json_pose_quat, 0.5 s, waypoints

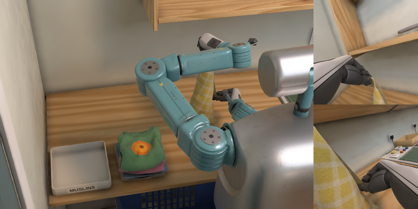R 560 39 129, 70 55 -47, 62 -79 1, 0, tips 14 39 126, 22 50 126, 4 49 126. L 542 100 357, 61 -9 -79, -64 -64 -43, 0, tips 16 -44 125, 22 -54 127, 5 -44 124. Base. Camera -742 553 1234, 75 -16 -64, -20 -98 1
{"right": {"position": [0.560, 0.039, 0.129], "rotation": [0.167, -0.809, -0.282, -0.488], "gripper": 0.000, "thumb": [0.014, 0.039, 0.126], "index": [0.022, 0.050, 0.126], "middle": [0.004, 0.049, 0.126]}, "left": {"position": [0.542, 0.100, 0.357], "rotation": [0.099, -0.851, 0.411, -0.312], "gripper": 0.000, "thumb": [0.016, -0.044, 0.125], "index": [0.022, -0.054, 0.127], "middle": [0.005, -0.044, 0.124]}, "base": [0.000, 0.000, 0.000]}

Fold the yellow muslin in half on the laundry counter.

{"right": {"position": [0.559, 0.041, 0.129], "thumb": [0.020, 0.076, 0.107], "index": [0.018, 0.026, 0.113], "middle": [0.005, 0.037, 0.119]}, "left": {"thumb": [0.019, -0.081, 0.106], "index": [0.019, -0.026, 0.113], "middle": [0.005, -0.035, 0.118]}}
